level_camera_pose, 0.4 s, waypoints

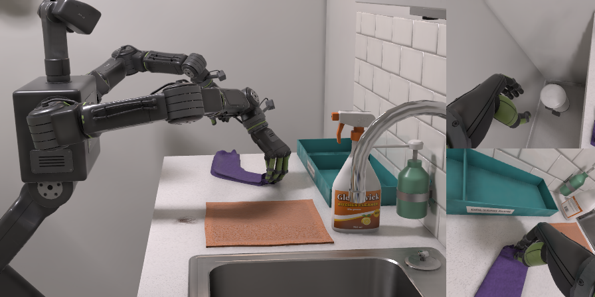R 134 506 1622, -6 99 12, 79 12 -60, 1, tips 14 36 126, 21 52 126, 5 53 127, -12 47 122, -28 49 110. L -19 436 2055, 0 100 0, -66 0 -76, 44, tips 15 -18 124, 21 -76 125, 4 -77 125, -12 -77 121, -28 -79 109. Base. Camera 1438, 0 25 97, 100 2 0
R533627656494599512579512440001t500500500i500500500m500500500r500500500l500500500 L495609764500600500434500424044t500500500i500500500m500500500r500500500l500500500 B500500500

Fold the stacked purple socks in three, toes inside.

R529615660498599513573511432000t503524491i499488495m500492496r500501500 Lt500501501m500500501
